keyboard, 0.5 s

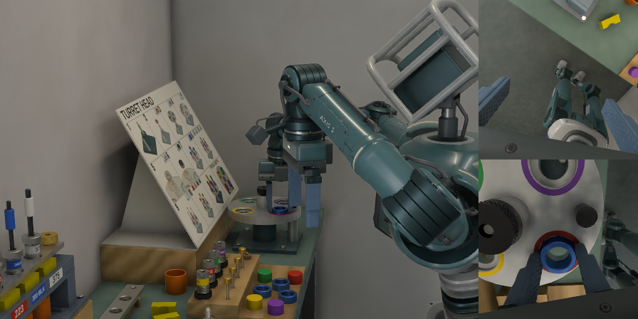R 97 572 1896, -1 100 0, 100 1 0, 40. L 102 377 1234, 0 100 0, -16 0 99, 110. Base. Camera 1670, 0 23 97, 100 1 0

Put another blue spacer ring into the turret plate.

R> r11 s1 z8
